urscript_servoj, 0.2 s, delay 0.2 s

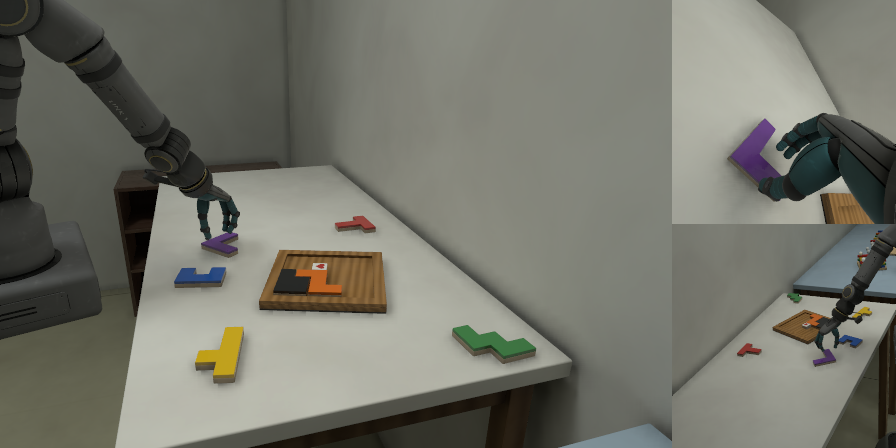R joints 67 21 65 139 40 -1 -72, 418 36 827, -1 0 -100, 92 39 0, 37, tips 13 14 105, 18 64 105, 3 64 105. Torso joints 490. Base. Camera 134 -873 1188, 50 79 -35, 85 -53 0
servoj([1.1726, 0.3739, 1.1399, 2.4313, 0.6902, -0.0208, -1.2538])
rq_move(139)
set_thumb([0.013, 0.014, 0.105])
set_index([0.018, 0.064, 0.105])
set_middle([0.003, 0.064, 0.105])
set_torso([0.490])
set_base([0.000, 0.000, 0.0000])

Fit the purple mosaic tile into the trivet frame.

servoj([1.1000, 0.5046, 1.0602, 2.4283, 0.6429, -0.1291, -1.2837])
set_thumb([0.013, 0.015, 0.105])
set_index([0.018, 0.063, 0.105])
